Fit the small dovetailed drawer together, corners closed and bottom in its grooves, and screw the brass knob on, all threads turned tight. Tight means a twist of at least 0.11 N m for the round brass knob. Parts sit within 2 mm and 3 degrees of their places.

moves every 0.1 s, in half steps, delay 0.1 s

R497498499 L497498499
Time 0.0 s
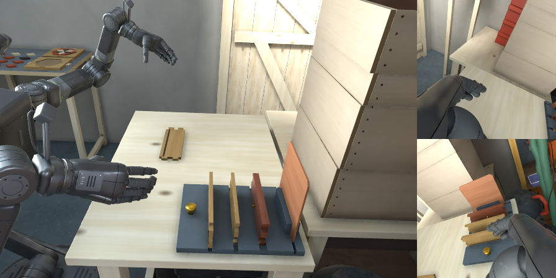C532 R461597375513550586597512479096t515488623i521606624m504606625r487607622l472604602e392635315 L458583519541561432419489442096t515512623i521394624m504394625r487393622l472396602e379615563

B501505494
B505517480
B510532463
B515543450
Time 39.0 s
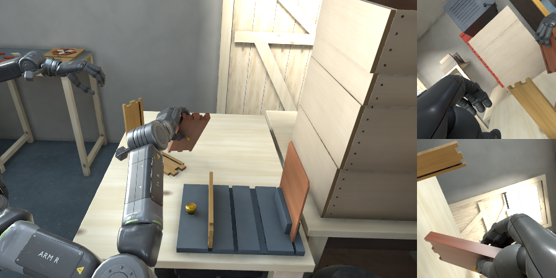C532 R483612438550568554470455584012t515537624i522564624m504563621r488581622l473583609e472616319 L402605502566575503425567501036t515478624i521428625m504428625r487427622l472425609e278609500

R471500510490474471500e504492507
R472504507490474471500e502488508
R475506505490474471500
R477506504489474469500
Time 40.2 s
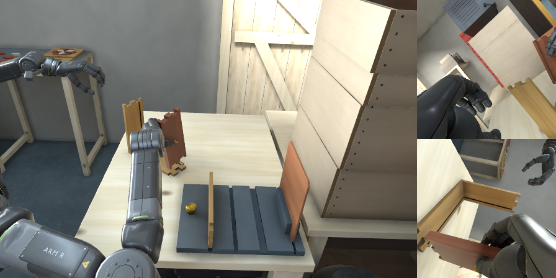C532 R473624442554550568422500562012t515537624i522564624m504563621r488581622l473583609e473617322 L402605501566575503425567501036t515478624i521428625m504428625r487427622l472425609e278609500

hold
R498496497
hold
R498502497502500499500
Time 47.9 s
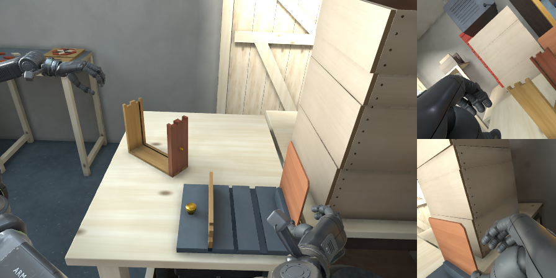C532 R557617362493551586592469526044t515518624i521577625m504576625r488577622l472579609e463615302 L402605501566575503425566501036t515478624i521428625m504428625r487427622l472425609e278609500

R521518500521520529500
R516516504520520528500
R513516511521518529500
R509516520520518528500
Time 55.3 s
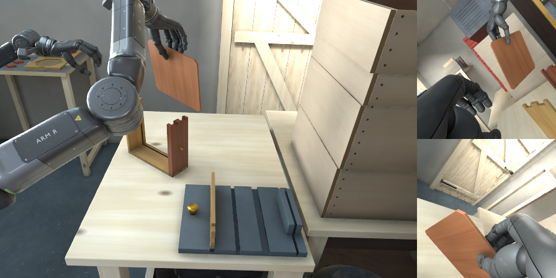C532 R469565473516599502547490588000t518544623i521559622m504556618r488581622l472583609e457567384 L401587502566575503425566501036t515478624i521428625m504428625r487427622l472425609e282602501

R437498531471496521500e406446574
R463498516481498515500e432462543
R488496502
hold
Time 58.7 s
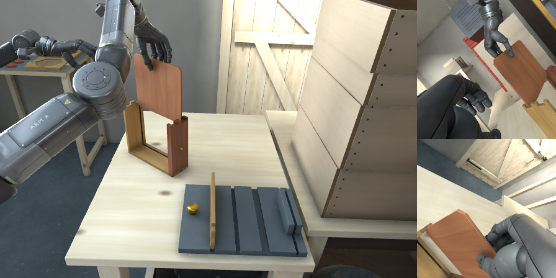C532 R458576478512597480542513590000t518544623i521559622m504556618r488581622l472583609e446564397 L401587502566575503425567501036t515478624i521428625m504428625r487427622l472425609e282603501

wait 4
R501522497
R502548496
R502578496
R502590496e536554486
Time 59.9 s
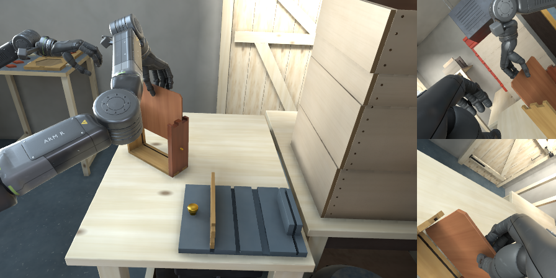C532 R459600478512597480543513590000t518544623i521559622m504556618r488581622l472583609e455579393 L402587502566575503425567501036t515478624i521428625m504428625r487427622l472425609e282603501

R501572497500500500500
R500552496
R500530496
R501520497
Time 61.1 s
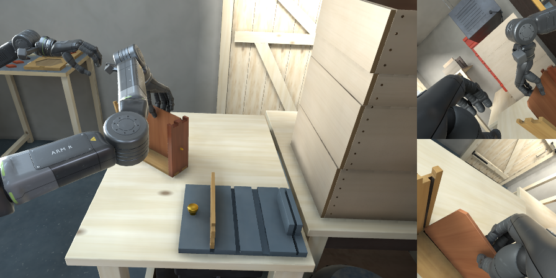C532 R459618478513597480542513590000t518544623i521559622m504555617r488581622l472583609e458589391 L401587502566575503425567501036t515478624i521428625m504428625r487427622l472425609e282603501

R493510504
R496514500
R496514500497498502500
R496514500
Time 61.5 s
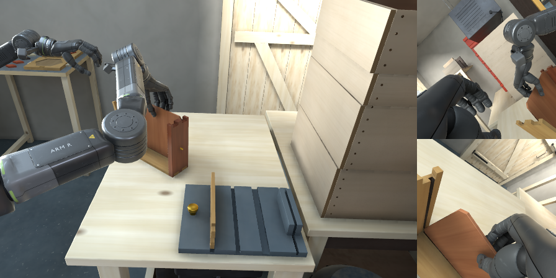C532 R458618479514597479542513590000t517544623i521558622m504555617r488581622l472583609e457589392 L401587501567575503425567501036t515478624i521428625m504428625r487427622l472425609e282603501

R496516500498500501500
hold
R496516500
R496518500498498504500
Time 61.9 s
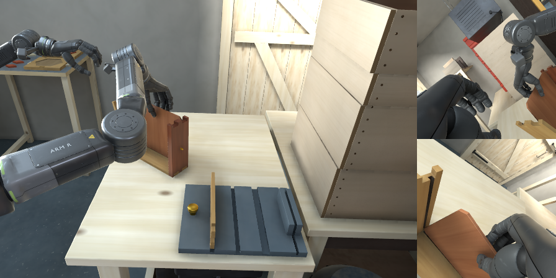C532 R458618479515597479542513590000t517543623i521558621m504555617r488581622l472583609e457589393 L401587501567575503425567501036t515478624i521428625m504428625r487427622l472425609e282603501

R496520500
R496520500498498501500
hold
hold
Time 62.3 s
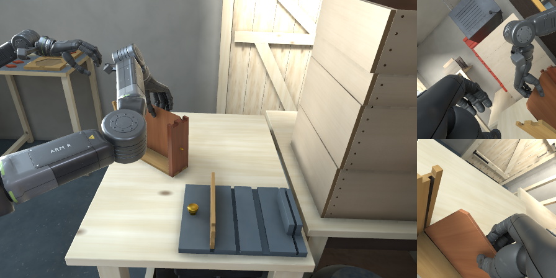C532 R458618479514597479542513590000t518543623i521558621m504555617r488581622l472583609e457589393 L401587501567575503425567501036t515478624i521428625m504428625r487427622l472425609e282603501

R497516502t503528485
R498516504497500499500
R496522505t502528485
R495528503499500498500
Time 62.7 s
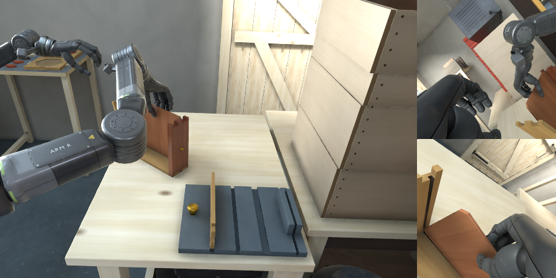C532 R458618479515597479542513590000t518543623i521558621m504555617r488581622l472583609e457589393 L401587501567575503425567501036t515478624i521428625m504428625r487427622l472425609e282603501

R496530500497500502500t502528485
hold
R497522499
R496524498500498500500
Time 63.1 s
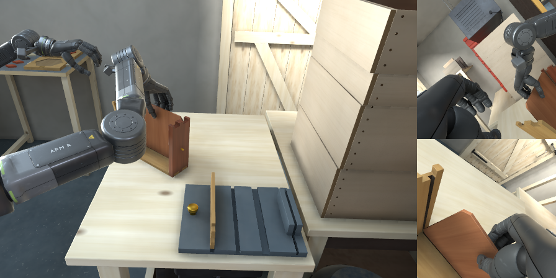C532 R458619479515597479543513589000t517543623i520558621m504555617r488581622l472583609e456589393 L401587501567575503425567501036t515478624i521428625m504428625r487427622l472425609e282603501

R496524498498498501500
R497526499495498503500
R497528499
R497528499497500502500
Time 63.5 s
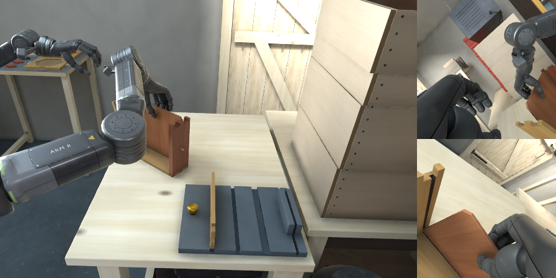C532 R458619479516597479542513590000t517543623i520558621m504555616r488581622l472583609e457590393 L401587501567575503425567501036t515478624i521428625m504428625r487427622l472425609e282603501

hold
hold
hold
R503508485504498500500
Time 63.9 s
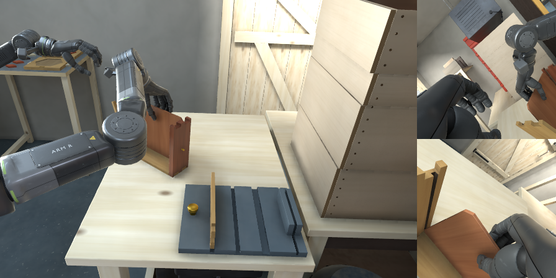C532 R458621480515596478542513590000t517543623i520558621m504555617r488581622l472583609e457590393 L401587502567575503425567501036t515478624i521428625m504428625r487427622l472425609e282603501

R508506477508498498500
R509510479507500496500
R508512486
R507514492498500501500
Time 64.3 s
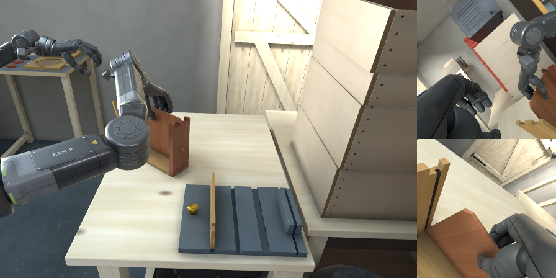C532 R458621478517597483541509591000t517543623i521558621m504555617r488581622l472583609e459592390 L401587502567575503425567501036t515478624i521428625m504428625r487427622l472425609e282603501

R507514492495500503500
R508516493497502502500
R508516493500502500500
hold
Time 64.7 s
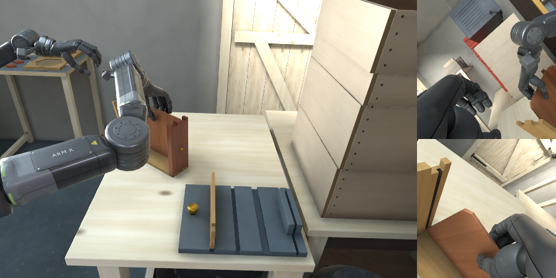C532 R458621478516597483541509591000t517543623i521558621m504555617r488581622l472583609e459592389 L401587502567575503425567501036t515478624i521428625m504428625r487427622l472425609e282603501

R508518491497500502500
R508520491
R509522492496502500500
R509522492497502499500
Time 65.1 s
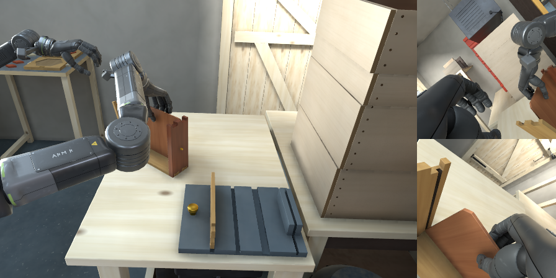C532 R458621477516597483541509591000t518543623i521558621m504555617r488581622l472583609e460592389 L401587501567575503425567501036t515478624i521428625m504428625r487427622l472425609e283603501

hold
hold
R508518493 L522542502492512498500t500503500i500497500m500497500r500497500l500498500
R506514494 L537584504484524496500t500508500i500492500m500491500r500492500l500493500
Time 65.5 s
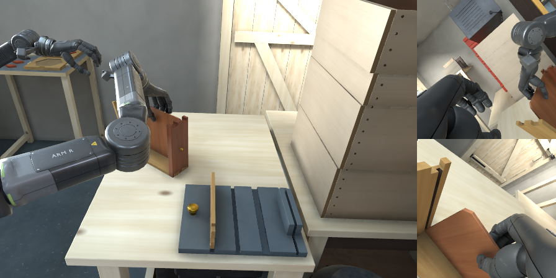C532 R458622478517597484541508591000t518543623i521558621m504555617r488581622l472583609e460592389 L401587501567575503425567501036t515478624i521428625m504428625r487427622l472425609e283603501

R505512497498502501500 L542614513480528493500t500510500i500491500m500490500r500490500l501493500
R503508498 L535612517483522491500r500493500l501494500
R501506497500500500500 L524614518489516488500i500497500l500496500
R500504496 L518614515493512483500
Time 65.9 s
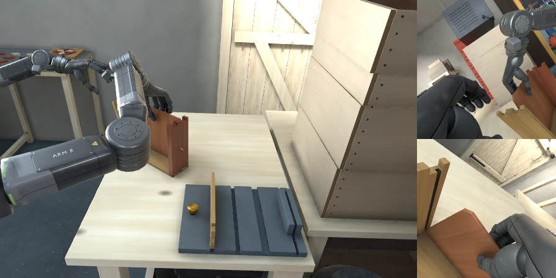C532 R458621478516597483542508590000t518543623i521558621m504555617r488581622l472583609e459592389 L408606503569571484429570505054t515487624i521419625m504418625r487418622l473418609e286614500

R500504496 L515614514500508479500
L520604507505502476500
L533562488505498481500
L543518471e531530489
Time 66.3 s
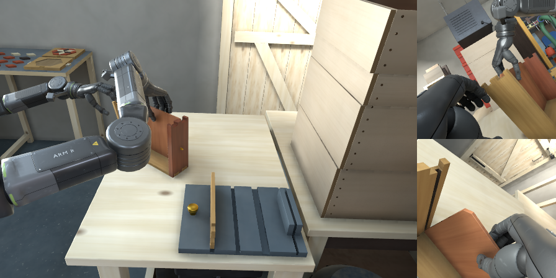C532 R458621478517597484542508591000t518543623i521558621m504555617r488581622l472583609e459592389 L412628506576561478439579507056t515489624i521418625m504418625r487417622l472415609e291635493

L534490474502500496500e520500507
Re502496499 Le507494505
hold
hold
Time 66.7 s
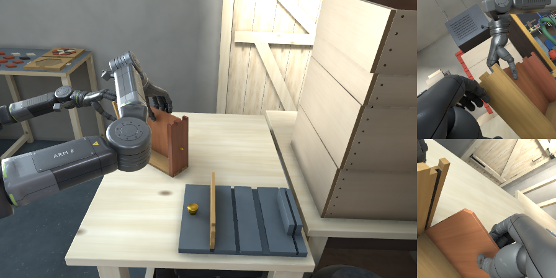C532 R458621478517597484541508591000t518543623i521558621m504555617r488581622l472583609e459592389 L418631502579557479443582508056t515489624i521418625m504418625r487417622l472415609e296639492

hold
L501498497
hold
L502498496
hold
L502498496
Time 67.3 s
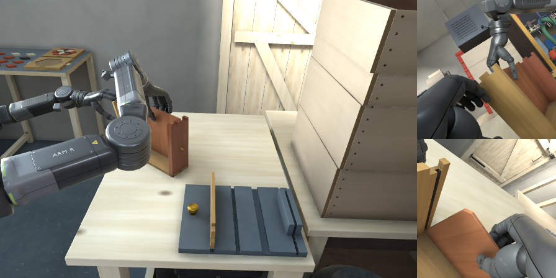C532 R458621478517597484542508591000t518543623i521558621m504555617r488581622l472583609e459591389 L418630502579557479443582508056t515489624i521418625m504418625r487417622l472415609e296639492

hold
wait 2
L507494489
L512492481
L516490479503500501500
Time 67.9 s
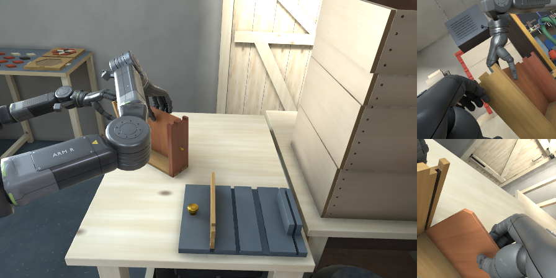C532 R458621478517597484542508591000t518543623i521558621m504555617r488581622l472583609e459591389 L419630502579557479443582508056t515489624i521418625m504418625r487417622l472415609e296639492

R501504497 L515492482
L516492484
L517494486
L517494486
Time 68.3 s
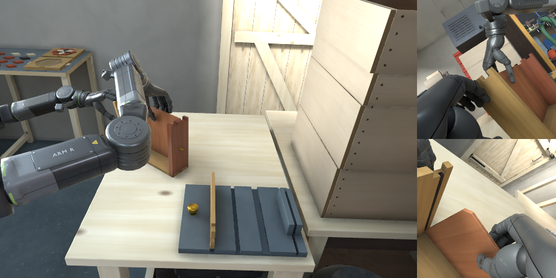C532 R458621478517597484542508591000t518543623i521558621m504555617r488581622l472583609e459591389 L422629498579558480443581509056t515489624i521418625m504418625r487417622l472415609e298638493

L517494486
L516496484
L515496487
L514498488
